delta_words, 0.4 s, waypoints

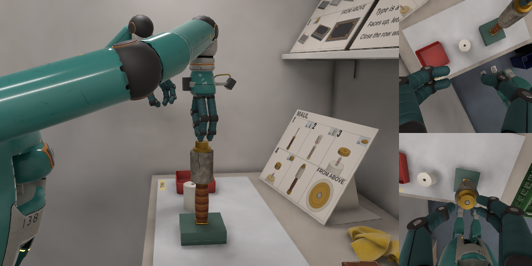R 5 171 852, 0 100 0, 31 0 -95, 36, tips 0 -27 146, 12 26 146, -12 26 146. L -104 132 1049, 28 95 -12, -37 -1 -93, 48, tips 0 33 130, 12 -32 130, -12 -32 130. Base. Camera 1247, 0 20 98, 100 0 0

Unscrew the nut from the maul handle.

R down 19 near 2 tipaway 0 close 14t500509500i500494500m500494500 L right 0 tipaway 0 open 1t500500500i500500500m500500500 B500500500
